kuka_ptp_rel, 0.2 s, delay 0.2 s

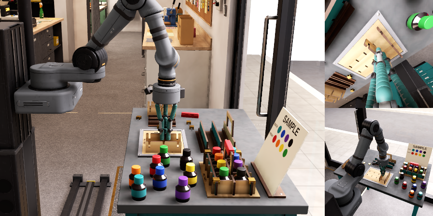R joints 2 12 31 129 -6 24 -21, 496 -78 52, -1 0 -100, 0 -100 0, 11. Torso joints 807. Base. Camera 442 -1533 620, 3 95 -30, 100 -2 2

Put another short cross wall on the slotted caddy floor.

PTP_REL {A1 -0.07, A2 0.10, A3 0.77, A4 0.12, A5 0.29, A6 -1.04, A7 0.22}
GRIP(0.0)
